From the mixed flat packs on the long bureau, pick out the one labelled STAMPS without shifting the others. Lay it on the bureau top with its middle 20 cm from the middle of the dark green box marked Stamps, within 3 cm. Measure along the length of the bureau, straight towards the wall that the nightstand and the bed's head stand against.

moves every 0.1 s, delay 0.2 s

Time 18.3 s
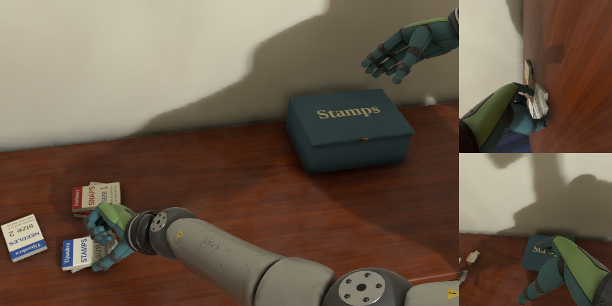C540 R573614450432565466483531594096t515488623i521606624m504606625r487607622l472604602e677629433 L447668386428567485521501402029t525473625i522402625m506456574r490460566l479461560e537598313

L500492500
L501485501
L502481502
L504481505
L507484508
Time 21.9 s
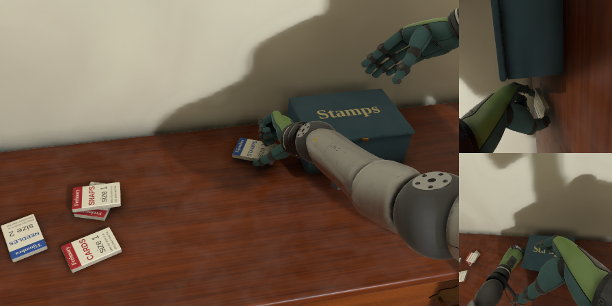C540 R573614450432565466483531594096t515488623i521606624m504606625r487607622l472604602e677629433 L518668455431568526466501406029t528474625i522404626m506456574r490460566l479461560e562599347

L499504499t491492498
Lt491492498i497501499
Lt492493498
Lt497506500i499501501
Lt504512501i501502501
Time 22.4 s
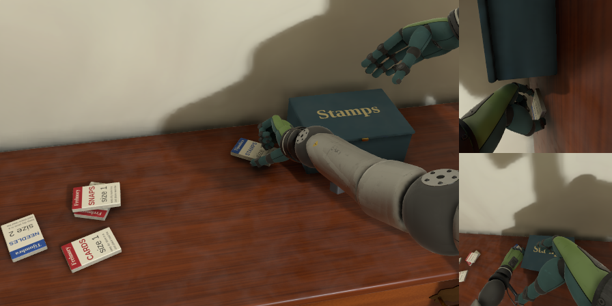C540 R573614450432565466483531594096t515488623i521606624m504606625r487607622l472604602e677629433 L518670455431568526466501406028t517472625i520401625m506456574r490460566l479461560e565600348

Lt512517501i502505502
Lt511511501i502500501
Lt504502500i501498500
Lt501495500i500494499
Lt499490499i499493498
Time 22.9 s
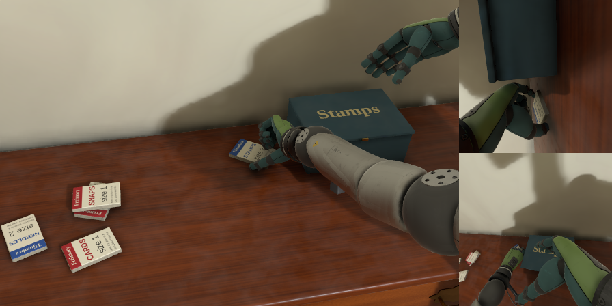C540 R573614450432565466483531594096t515488623i521606624m504606625r487607622l472604602e677629433 L519670456431567526466501406041t521485626i521403626m506456574r490460566l479461560e565600348

hold
Lt501493499i500495499
Lt503496499i500496499
Lt505496499
Lt507495498i500498499
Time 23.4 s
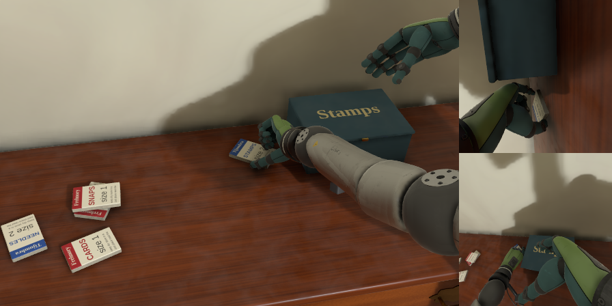C540 R573614450432565466483531594096t515488623i521606624m504606625r487607622l472604602e677629433 L518670455431568526466501406037t520477625i520395624m506456574r490460566l479461560e565600348

Lt508495499
Lt507496499
L501501500500500500500t507497499
Lt502497499
L501499501
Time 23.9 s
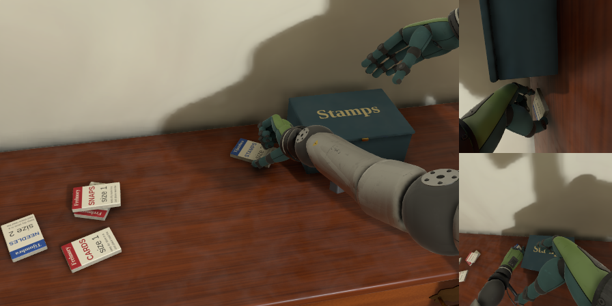C540 R573614450432565466483531594096t515488623i521606624m504606625r487607622l472604602e677629433 L518670455431567526466501406034t523474624i520394624m506456574r490460566l479461560e565600348

L502494502
L501488502
L500483500t497499500i501497499
L500478497t496499500
L502473496t496499500
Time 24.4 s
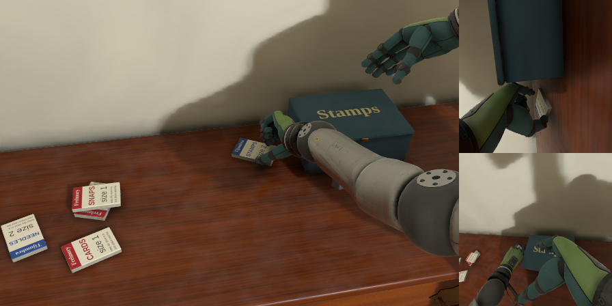C540 R573614450432565466483531594096t515488623i521606624m504606625r487607622l472604602e677629433 L519667456431567526466501406031t525471623i520394624m506456574r490460566l479461560e562599347

L505469493
L507467489
L508469486
L509473486
L509478487e484490485
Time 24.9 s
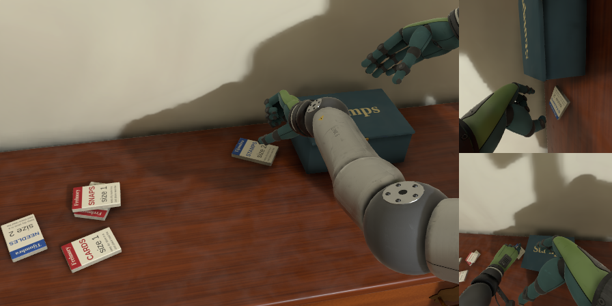C540 R573614450432565466483531594096t515488623i521606624m504606625r487607622l472604602e677629433 L521650452431567526466501406031t521470623i521391623m506456574r490460566l479461560e547594335

L508485489
L504492493
hold
L500500500
hold
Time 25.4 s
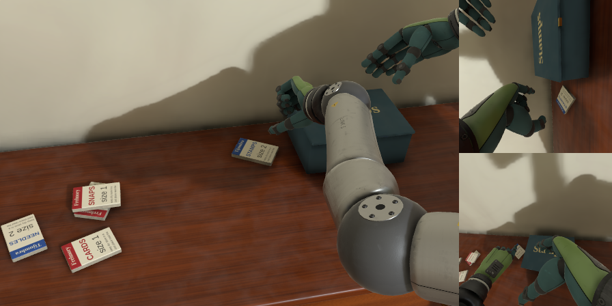C540 R573614450432565466483531594096t515488623i521606624m504606625r487607622l472604602e677629433 L525641447431567526465501406031t521470623i521391623m506456574r490460566l479461560e542591330

hold
hold
hold
hold
hold
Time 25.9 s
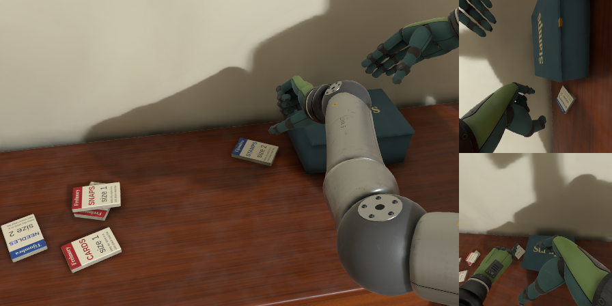C540 R573614450432565466483531594096t515488623i521606624m504606625r487607622l472604602e677629433 L525641447431567526466501406031t521470623i521391623m506456574r490460566l479461560e542591330

hold
hold
hold
hold
hold
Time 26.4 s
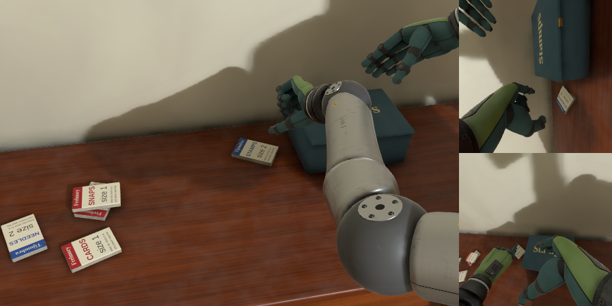C540 R573614450432565466483531594096t515488623i521606624m504606625r487607622l472604602e677629433 L525641447431567526466501406031t521470623i521391623m506456574r490460566l479461560e542591330

done
